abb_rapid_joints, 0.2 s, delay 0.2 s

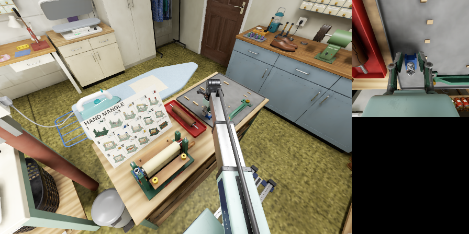R joints -48 89 175 175 0 -89 -43, 592 602 41, 0 0 -100, 100 2 0, 38. Torso joints 642. Base. Head 50 50. Camera 4 229 778, 41 49 -77, 77 -64 0
MoveAbsJ [-48.1,89.0,174.9,174.9,-0.2,-89.0,-43.2], vmax, fine, tool0;
g_MoveTo 38.4;
Set_torso [642.4];
Set_base [0.0,0.0,0.0];
Set_head [50.1,50.1];

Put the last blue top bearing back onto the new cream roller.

g_MoveTo 8.6;
